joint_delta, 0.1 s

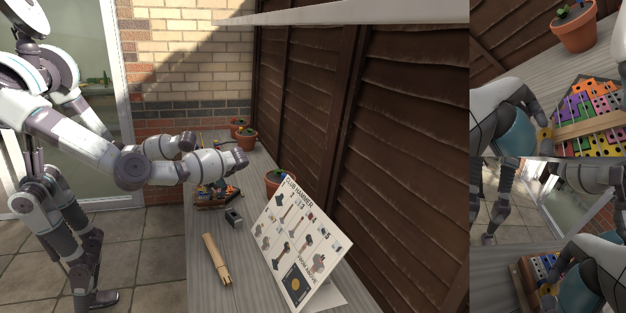R joints 60 15 -49 51 80 -97 -106, 715 -83 828, 1 1 -100, -66 75 0, 9, tips 24 36 133, 26 77 134, 9 54 93. L joints 28 6 -22 93 -8 -79 35, 717 89 827, -1 0 -100, -97 -22 1, 9, tips 24 -36 133, 26 -78 135, 9 -54 92. Torso joints 562. Base. Camera 570 -1225 1571, 19 89 -42, 98 -20 2

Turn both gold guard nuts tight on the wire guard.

R431548563618475624752495t500502499i500497500m500499497 L523579472495719585269495t500498499i500504499m500501496 B500500500
